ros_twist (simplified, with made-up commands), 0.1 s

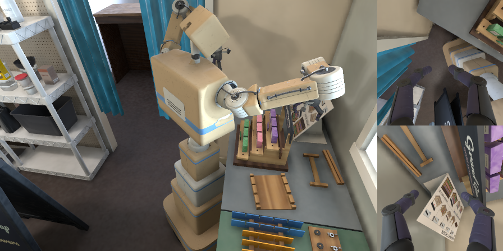R 445 -333 1079, 29 7 -96, -26 96 -1, 89, tips 0 -53 146, 0 52 147. L 329 240 1137, 0 0 -100, -28 -96 0, 34, tips 0 26 146, 0 -25 147. Base. Camera -510 -807 1813, 38 67 -64, 83 -55 -8

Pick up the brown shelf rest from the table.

right_twist: {linear: {x: 0.053, y: -0.085, z: -0.248}, angular: {x: 0.05, y: -0.06, z: 0.60}}
right_gripper: {position: 0.090}
right_thumb: {thumb_x: 0.000, thumb_y: 0.000, thumb_z: 0.000}
right_index: {index_x: 0.000, index_y: 0.000, index_z: 0.000}
left_twist: {linear: {x: -0.004, y: -0.001, z: 0.001}, angular: {x: 0.00, y: 0.00, z: 0.00}}
left_gripper: {position: 0.034}
left_thumb: {thumb_x: 0.000, thumb_y: 0.000, thumb_z: 0.000}
left_index: {index_x: 0.000, index_y: 0.000, index_z: 0.000}
cmd_vel: {linear: {x: 0.000, y: 0.000}, angular: {z: 0.00}}
